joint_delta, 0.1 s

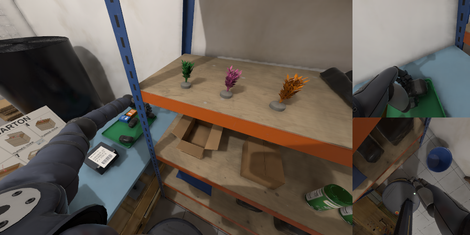R joints 55 124 -124 124 117 -31 52, 91 -381 810, 3 88 -47, 6 -47 -88, 30, tips 56 104 74, 27 144 97, 4 153 102, -18 145 97, -40 122 85. L joints 63 44 -69 44 86 -40 -2, 704 422 810, 1 -17 -98, -100 -4 0, 39, tips 15 -22 124, 21 -74 126, 4 -79 126, -13 -84 122, -28 -76 109. Torso joints 683. Base. Head 17 43. Camera 130 25 1400, 70 22 -68, 30 -96 0

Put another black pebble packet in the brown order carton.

R501501499499501500498499t500500501m500500500l500500500 L516533495559477477547484t502482496i499511498m500507499r500502500l502503500 B500500500 E500500
